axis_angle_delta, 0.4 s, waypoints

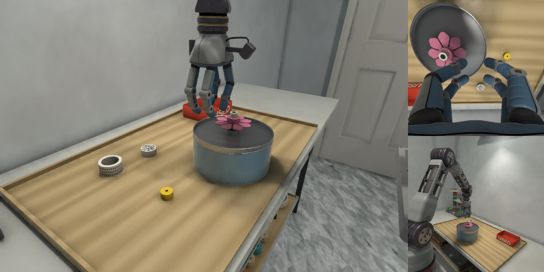R 782 210 185, 0 0 -100, 0 100 0, 30, tips 18 -23 146, 18 23 146, -18 23 147, -18 -22 147. Base. Camera 509 640 362, 50 -75 -44, -83 -56 1

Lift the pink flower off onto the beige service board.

position: -2.1 -6.2 2.2; rotation: -0.82 0.57 -0.01 0.4; gripper: 3.0; thumb: 0.0 0.0 0.0; index: 0.0 0.0 0.0; middle: 0.0 0.1 0.0; ring: 0.0 -0.1 0.0
